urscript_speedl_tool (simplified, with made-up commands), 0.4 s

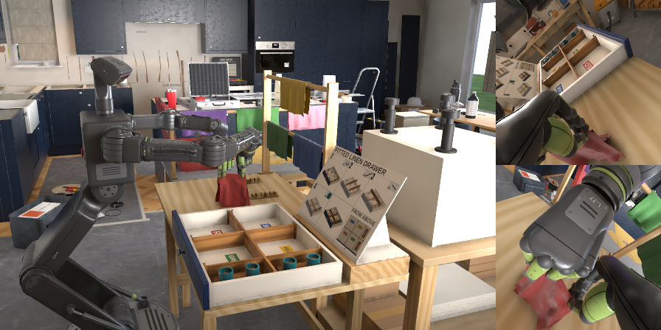R -25 573 1818, 0 100 2, -27 -2 96, 0, tips 16 31 124, 23 45 124, 6 45 124, -10 43 56, -22 42 51. L -113 574 1797, 1 100 -2, -28 2 96, 0, tips 15 -33 124, 23 -45 124, 6 -45 124, -10 -43 56, -22 -42 51. Base. Camera 717, 0 28 96, 100 0 0

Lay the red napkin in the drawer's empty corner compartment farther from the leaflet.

right: speedl(in_tool([0.042, -0.005, -0.115, 0.00, 0.00, -0.04]), a=5)
right: rq_move(255)
right: set_thumb([0.000, 0.000, 0.000])
right: set_index([0.000, 0.000, 0.000])
right: set_middle([0.000, 0.000, 0.000])
right: set_ring([0.000, 0.000, 0.000])
right: set_little([0.000, 0.000, 0.000])
left: speedl(in_tool([0.045, -0.015, -0.114, 0.00, 0.00, -0.04]), a=5)
left: rq_move(255)
left: set_thumb([0.000, 0.000, 0.000])
left: set_index([0.000, 0.000, 0.000])
left: set_middle([0.000, 0.000, 0.000])
left: set_ring([0.000, 0.000, 0.000])
left: set_little([0.000, 0.000, 0.000])
set_base([0.000, 0.000, 0.000])
